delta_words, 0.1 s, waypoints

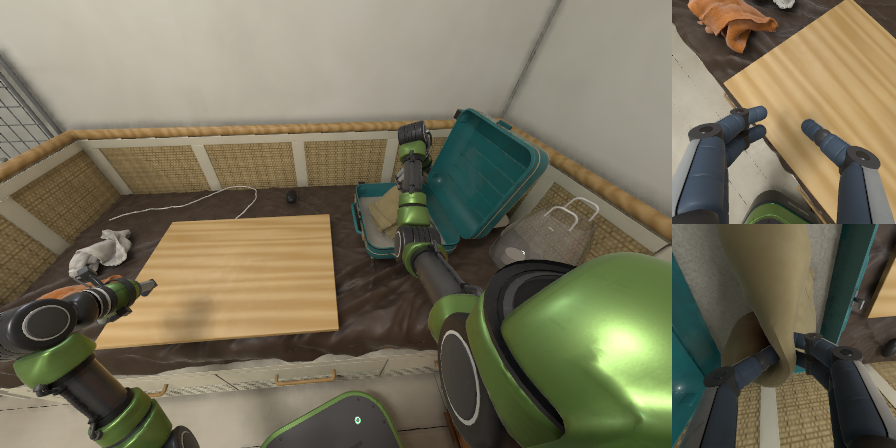R 271 510 736, -15 97 19, -98 -12 -15, 3, tips 0 -9 141, 12 11 145, -12 11 145. L -507 525 266, -44 82 37, 65 0 76, 38, tips 0 28 145, 12 -27 147, -12 -27 146. Base. Head -24 44. Camera 725, 0 70 72, 100 0 0

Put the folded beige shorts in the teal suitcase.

R right 37 down 33 away 3 tipaway 0 close 3t500520489i500483492m500481491 L left 1 down 1 tipaway 0 close 1t500501500i500501500m500499500 B500500500 E503501
